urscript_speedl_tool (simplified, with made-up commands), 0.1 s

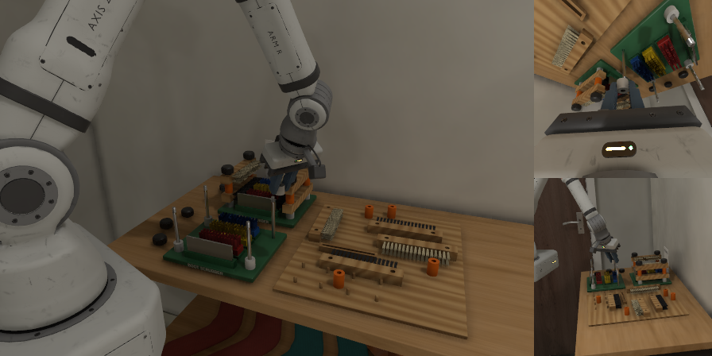R 20 334 774, -23 87 44, -88 1 -48, 20. Camera 491, -1 38 93, 100 2 0

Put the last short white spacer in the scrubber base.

speedl(in_tool([-0.005, 0.003, 0.013, 0.00, 0.00, 0.00]), a=5)
rq_move(255)
